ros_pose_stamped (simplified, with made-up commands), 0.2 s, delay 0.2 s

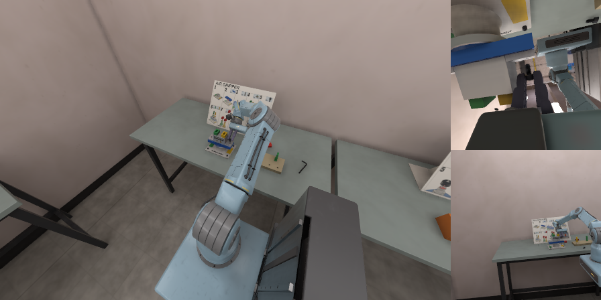R 237 -468 107, -1 85 -53, -100 -1 0, 12. Camera -24 113 684, 31 -61 -73, -89 -45 0
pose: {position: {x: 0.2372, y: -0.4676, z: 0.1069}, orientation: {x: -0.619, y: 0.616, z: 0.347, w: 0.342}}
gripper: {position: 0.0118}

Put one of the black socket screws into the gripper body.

pose: {position: {x: 0.2371, y: -0.4677, z: 0.0970}, orientation: {x: -0.618, y: 0.619, z: 0.340, w: 0.346}}
gripper: {position: 0.0000}
